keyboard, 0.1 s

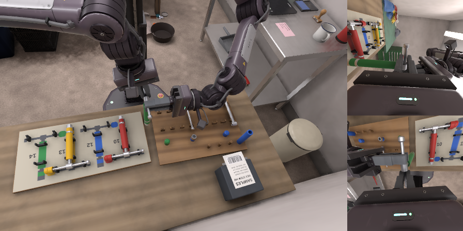R -33 497 344, 23 97 6, -95 24 -22, 7. L -20 497 300, -97 0 -23, 0 -100 0, 11. Base. Camera 1522, 10 87 48, 99 -11 0

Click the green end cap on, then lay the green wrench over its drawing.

R> x7 L> d1 z8
